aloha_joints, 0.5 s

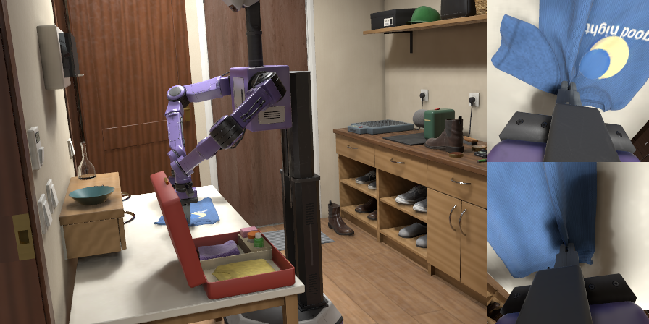R joints 85 23 47 100 -92 -54 12, 392 -106 15, 1 0 -100, 100 -5 1, 3. L joints 61 41 77 100 -99 -75 -2, 405 146 15, 0 0 -100, -100 5 0, 3. Torso joints 807. Base. Camera 605 2077 619, -22 -96 -20, -97 24 -7
[1.070, 0.709, 1.337, 1.748, -1.722, -1.317, -0.041, 0.04, 1.484, 0.406, 0.812, 1.744, -1.608, -0.947, 0.215, 0.03, 0.807, 0.000, 0.000, 0.000]

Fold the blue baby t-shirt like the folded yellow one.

[1.080, 0.745, 1.356, 1.812, -1.705, -1.362, -0.011, 0.01, 1.530, 0.428, 0.810, 1.811, -1.597, -0.970, 0.245, 0.01, 0.808, 0.000, 0.000, 0.000]
